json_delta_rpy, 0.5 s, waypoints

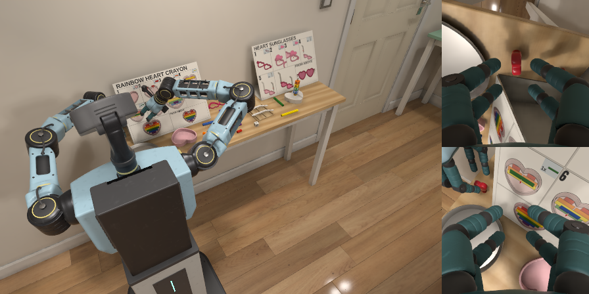R 527 -173 167, 52 37 -77, 58 -82 0, 28, tips 19 -22 131, 19 22 131, -19 22 131, -19 -22 131. L 576 -17 69, 3 -17 -99, 98 21 -1, 33, tips 19 25 131, 19 -25 131, -19 -25 131, -19 25 131. Base. Camera -567 -1 923, 66 -32 -68, -47 -88 -4

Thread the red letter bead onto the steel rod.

{"right": {"position": {"x": -0.1, "y": 0.2, "z": 0.1}, "thumb": {"thumb_x": 0.0, "thumb_y": -0.4, "thumb_z": -0.1}, "index": {"index_x": 0.0, "index_y": 0.1, "index_z": -0.1}, "middle": {"middle_x": 0.0, "middle_y": -0.5, "middle_z": -0.2}, "ring": {"ring_x": 0.0, "ring_y": -0.2, "ring_z": 0.1}}, "left": {"position": {"x": 1.4, "y": -0.6, "z": -30.5}, "rotation": {"roll": -0.1, "pitch": -0.6, "yaw": 0.1}, "grip": 0.29, "thumb": {"thumb_x": 0.0, "thumb_y": -0.9, "thumb_z": -0.1}, "index": {"index_x": 0.0, "index_y": -0.1, "index_z": 0.0}, "middle": {"middle_x": 0.0, "middle_y": 0.3, "middle_z": 0.0}, "ring": {"ring_x": 0.0, "ring_y": -0.3, "ring_z": 0.0}}, "base": {"forward": 0.0, "left": 0.1, "turn_left": 0.0}}
